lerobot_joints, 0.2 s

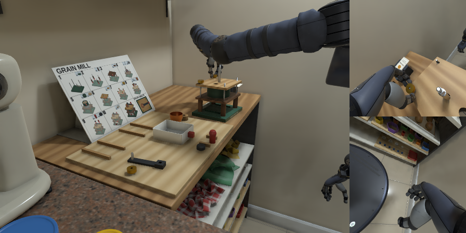R joints -24 11 -7 49 27 -10 -14, 96 -291 487, -37 0 -93, 93 0 -37, 60, tips 15 9 125, 21 84 126, 4 85 125, -12 85 122, -28 87 109. L joints 74 11 -59 50 90 -79 -57, 645 16 1069, 0 0 -100, -3 100 0, 25, tips 17 -27 124, 24 -67 125, 7 -67 125, -10 -40 60, -22 -40 54. Torso joints 800. Camera -155 956 1308, 71 -61 -35, -65 -76 -1
{"right_j1.pos": -23.8, "right_j2.pos": 11.4, "right_j3.pos": -6.7, "right_j4.pos": 49.3, "right_j5.pos": 26.9, "right_j6.pos": -10.3, "right_j7.pos": -14.1, "right_grip.pos": 63, "right_thumb_x.pos": 15.0, "right_thumb_y.pos": 9.2, "right_thumb_z.pos": 124.5, "right_index_x.pos": 21.0, "right_index_y.pos": 84.4, "right_index_z.pos": 125.7, "right_middle_x.pos": 4.1, "right_middle_y.pos": 84.7, "right_middle_z.pos": 125.4, "right_ring_x.pos": -12.4, "right_ring_y.pos": 84.9, "right_ring_z.pos": 121.7, "right_little_x.pos": -27.5, "right_little_y.pos": 86.7, "right_little_z.pos": 109.4, "left_j1.pos": 74.1, "left_j2.pos": 10.9, "left_j3.pos": -59.0, "left_j4.pos": 50.1, "left_j5.pos": 90.3, "left_j6.pos": -79.1, "left_j7.pos": -56.5, "left_grip.pos": 26, "left_thumb_x.pos": 16.6, "left_thumb_y.pos": -26.9, "left_thumb_z.pos": 124.3, "left_index_x.pos": 24.0, "left_index_y.pos": -66.6, "left_index_z.pos": 124.9, "left_middle_x.pos": 6.5, "left_middle_y.pos": -66.9, "left_middle_z.pos": 125.0, "left_ring_x.pos": -9.9, "left_ring_y.pos": -40.5, "left_ring_z.pos": 59.6, "left_little_x.pos": -21.8, "left_little_y.pos": -40.2, "left_little_z.pos": 54.0, "t1.pos": 800.1}

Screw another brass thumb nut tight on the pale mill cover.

{"right_j1.pos": -24.0, "right_j2.pos": 11.4, "right_j3.pos": -6.6, "right_j4.pos": 49.7, "right_j5.pos": 26.9, "right_j6.pos": -10.5, "right_j7.pos": -14.1, "right_grip.pos": 63, "right_thumb_x.pos": 15.2, "right_thumb_y.pos": 9.0, "right_thumb_z.pos": 124.5, "right_index_x.pos": 21.0, "right_index_y.pos": 83.7, "right_index_z.pos": 125.6, "right_middle_x.pos": 4.0, "right_middle_y.pos": 84.2, "right_middle_z.pos": 125.4, "right_ring_x.pos": -12.5, "right_ring_y.pos": 85.4, "right_ring_z.pos": 121.7, "right_little_x.pos": -27.5, "right_little_y.pos": 86.5, "right_little_z.pos": 109.4, "left_j1.pos": 71.6, "left_j2.pos": 17.7, "left_j3.pos": -62.3, "left_j4.pos": 67.1, "left_j5.pos": 79.5, "left_j6.pos": -68.3, "left_j7.pos": -24.3, "left_grip.pos": 25, "left_thumb_x.pos": 16.5, "left_thumb_y.pos": -27.5, "left_thumb_z.pos": 124.2, "left_index_x.pos": 23.6, "left_index_y.pos": -66.0, "left_index_z.pos": 125.1, "left_middle_x.pos": 6.3, "left_middle_y.pos": -66.6, "left_middle_z.pos": 124.9, "left_ring_x.pos": -10.0, "left_ring_y.pos": -40.5, "left_ring_z.pos": 59.6, "left_little_x.pos": -21.5, "left_little_y.pos": -40.2, "left_little_z.pos": 54.1, "t1.pos": 799.1}
